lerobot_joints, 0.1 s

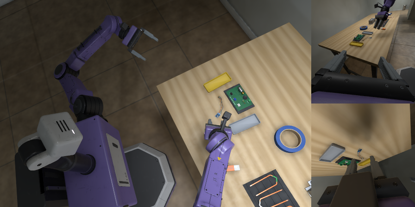R joints 132 20 46 98 139 34 -29, 546 25 88, 24 56 -80, -88 47 7, 40. L joints 123 121 75 109 -13 -86 121, 397 446 162, 58 -75 -31, -81 -49 -33, 94. Torso joints 591. Camera 376 -191 1025, -4 39 -92, 94 -31 -17
{"right_j1.pos": 132.3, "right_j2.pos": 19.9, "right_j3.pos": 46.4, "right_j4.pos": 97.6, "right_j5.pos": 138.9, "right_j6.pos": 34.2, "right_j7.pos": -29.2, "right_grip.pos": 43, "left_j1.pos": 122.6, "left_j2.pos": 121.3, "left_j3.pos": 74.8, "left_j4.pos": 109.2, "left_j5.pos": -13.0, "left_j6.pos": -85.9, "left_j7.pos": 121.0, "left_grip.pos": 100, "t1.pos": 590.7}

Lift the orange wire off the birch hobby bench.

{"right_j1.pos": 130.8, "right_j2.pos": 5.0, "right_j3.pos": 42.9, "right_j4.pos": 86.3, "right_j5.pos": 140.0, "right_j6.pos": 32.3, "right_j7.pos": -18.1, "right_grip.pos": 43, "left_j1.pos": 122.6, "left_j2.pos": 121.3, "left_j3.pos": 74.7, "left_j4.pos": 109.2, "left_j5.pos": -13.0, "left_j6.pos": -85.9, "left_j7.pos": 120.9, "left_grip.pos": 100, "t1.pos": 591.1}
